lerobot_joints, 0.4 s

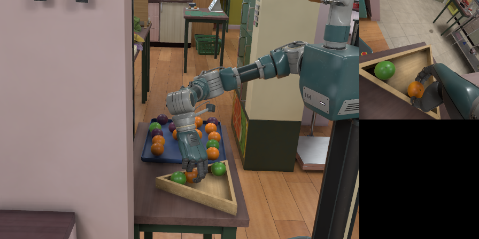R joints 69 19 -70 78 86 -81 -46, 546 45 808, 3 -21 -98, -17 96 -21, 38, tips 15 20 124, 24 72 125, 6 73 125, -10 42 56, -22 41 51. Torso joints 596. Camera 973 1044 1419, -33 -87 -37, -94 34 3
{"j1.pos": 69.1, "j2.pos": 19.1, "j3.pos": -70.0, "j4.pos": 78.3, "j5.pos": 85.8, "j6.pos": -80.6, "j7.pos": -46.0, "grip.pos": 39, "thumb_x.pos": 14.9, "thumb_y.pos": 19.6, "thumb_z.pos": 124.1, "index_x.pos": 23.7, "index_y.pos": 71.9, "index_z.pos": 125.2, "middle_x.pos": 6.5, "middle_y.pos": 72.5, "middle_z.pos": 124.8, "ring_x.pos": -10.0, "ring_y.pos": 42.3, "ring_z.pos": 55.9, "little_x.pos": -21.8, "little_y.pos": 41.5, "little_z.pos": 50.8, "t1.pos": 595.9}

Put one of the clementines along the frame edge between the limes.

{"j1.pos": 69.1, "j2.pos": 19.1, "j3.pos": -70.1, "j4.pos": 78.3, "j5.pos": 85.8, "j6.pos": -80.6, "j7.pos": -46.0, "grip.pos": 45, "thumb_x.pos": 14.6, "thumb_y.pos": 16.0, "thumb_z.pos": 124.2, "index_x.pos": 24.0, "index_y.pos": 75.3, "index_z.pos": 125.2, "middle_x.pos": 6.5, "middle_y.pos": 76.1, "middle_z.pos": 125.0, "ring_x.pos": -10.3, "ring_y.pos": 41.7, "ring_z.pos": 56.2, "little_x.pos": -21.4, "little_y.pos": 41.5, "little_z.pos": 50.7, "t1.pos": 595.8}
